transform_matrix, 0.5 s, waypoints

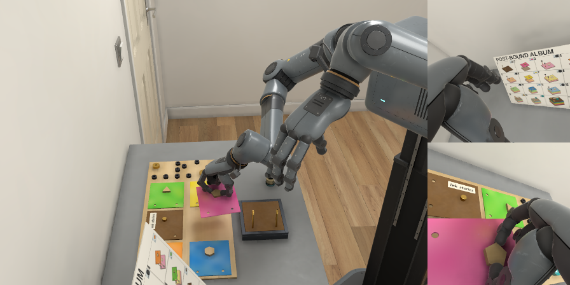R 490 -341 953, 3 3 -100, 37 -93 -2, 13, tips 17 24 108, 25 63 109, 6 44 66, -13 42 58. L 604 59 1367, 0 0 -100, -100 0 0, 96, tips 17 13 122, 29 -106 123, 6 -107 125, -18 -107 121. Base. Camera 1103 476 1858, -49 -66 -58, -79 61 -3
right matrix: 0.927 0.374 0.033 0.490 0.373 -0.927 0.030 -0.341 0.041 -0.016 -0.999 0.953; gripper: 0.013; thumb: 0.017 0.024 0.108; index: 0.025 0.063 0.109; middle: 0.006 0.044 0.066; ring: -0.013 0.042 0.058
left matrix: 0.000 -1.000 -0.001 0.604 -1.000 0.000 0.000 0.059 0.000 0.001 -1.000 1.367; gripper: 0.096; thumb: 0.017 0.013 0.122; index: 0.029 -0.106 0.123; middle: 0.006 -0.107 0.125; ring: -0.018 -0.107 0.121
base: 0.000 0.000 0.000

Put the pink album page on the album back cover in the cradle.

right matrix: 0.951 0.300 0.078 0.383 0.296 -0.953 0.059 -0.280 0.092 -0.033 -0.995 0.984; gripper: 0.000; thumb: 0.018 0.029 0.106; index: 0.024 0.054 0.105; middle: 0.006 0.044 0.064; ring: -0.013 0.043 0.056
left matrix: 0.000 -1.000 0.000 0.604 -1.000 0.000 0.000 0.060 0.000 0.000 -1.000 1.367
